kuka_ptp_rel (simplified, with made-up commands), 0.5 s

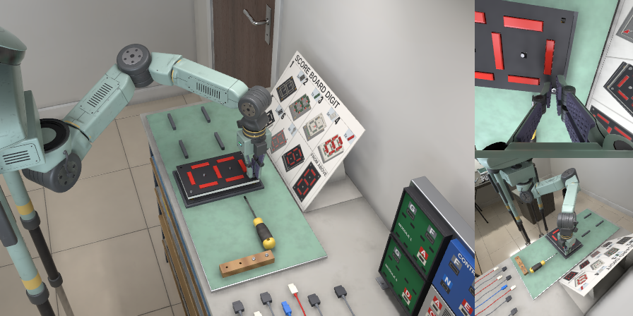R joints -41 111 93 93 69 86 -147, 758 -66 66, 0 0 -100, 99 11 0, 7. Torso joints 618. Base. Camera 333 -1082 1115, 26 69 -67, 94 -34 0

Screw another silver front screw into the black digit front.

PTP_REL {A1 1.02, A2 -5.28, A3 -4.81, A4 -1.52, A5 4.95, A6 5.16, A7 61.27}
GRIP(0.0)
